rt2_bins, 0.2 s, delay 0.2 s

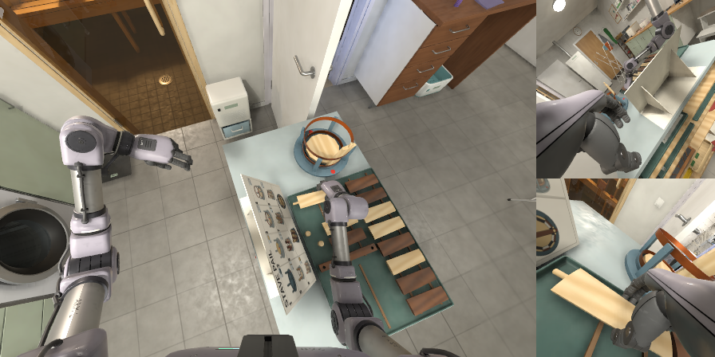R 453 -243 31, 0 0 -100, 97 25 0, 45, tips 15 17 124, 23 77 125, 5 77 125, -11 40 65, -27 38 58. L 470 287 305, 8 -14 -99, 1 99 -14, 50, tips 15 -14 124, 23 -79 125, 5 -79 125, -11 -40 66, -27 -38 59. Base. Head 0 69. Camera 216 0 856, 36 0 -93, 0 -100 0

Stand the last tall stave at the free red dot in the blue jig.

0 141 150 154 157 141 122 178 128 125 129 128 129 129 128 130 129 128 128 127 128 128 127 144 99 142 111 159 149 121 128 128 128 128 128 128 128 128 128 128 128 128 128 128 128 128 128 128 128 128
